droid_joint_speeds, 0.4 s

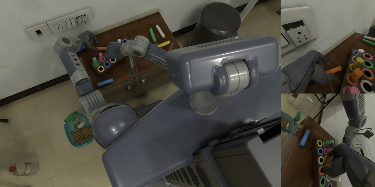R joints -4 25 -38 89 14 -66 -29, 489 70 479, 33 -13 -94, 40 92 1, 17, tips 15 25 124, 15 70 126, 6 43 74, -10 41 66, -22 39 60. L joints 12 42 -10 46 50 -70 -29, 615 125 442, -21 -45 -87, -91 42 0, 17, tips 15 -25 124, 15 -70 126, 7 -44 74, -10 -41 66, -22 -39 59. Torso joints 222. Base. Camera -32 219 1479, 28 -17 -95, -43 -90 4

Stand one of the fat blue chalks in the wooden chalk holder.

[-0.38, 0.00, 0.23, -0.08, -0.26, -0.17, 1.41, 0.82, 0.000, 0.000, 0.000, 0.000, 0.000, 0.000, 0.000, 0.000, 0.000, 0.000, 0.000, 0.000, 0.000, 0.000, 0.000, 0.00, 0.00, 0.00, 0.00, 0.00, 0.00, 0.00, 0.82, 0.000, 0.000, 0.000, 0.000, 0.000, 0.000, 0.000, 0.000, 0.000, 0.000, 0.000, 0.000, 0.000, 0.000, 0.000, 0.000, 0.000, 0.000, 0.000]
